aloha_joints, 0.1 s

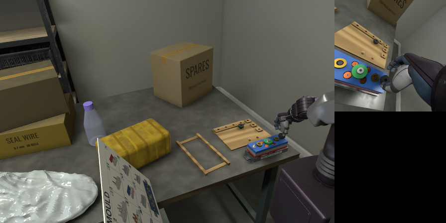R joints 120 60 -119 126 63 -68 78, 479 -207 98, 1 -1 -100, 99 -10 1, 36, tips 12 15 104, 20 63 105, 6 63 105, -8 33 55, -18 33 50. Torso joints 480. Base. Camera -256 405 741, 84 -14 -52, -20 -98 -7
[2.095, 1.053, -2.076, 2.197, 1.097, -1.191, 1.354, 0.44, 0.012, 0.015, 0.104, 0.020, 0.063, 0.105, 0.006, 0.063, 0.105, -0.008, 0.033, 0.055, -0.018, 0.033, 0.050, 0.480, 0.000, 0.000, 0.000]

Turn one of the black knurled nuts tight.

[2.093, 1.103, -2.071, 2.175, 1.145, -1.081, 1.135, 0.44, 0.012, 0.016, 0.104, 0.020, 0.063, 0.105, 0.005, 0.063, 0.105, -0.008, 0.033, 0.055, -0.017, 0.032, 0.050, 0.480, 0.000, 0.000, 0.000]
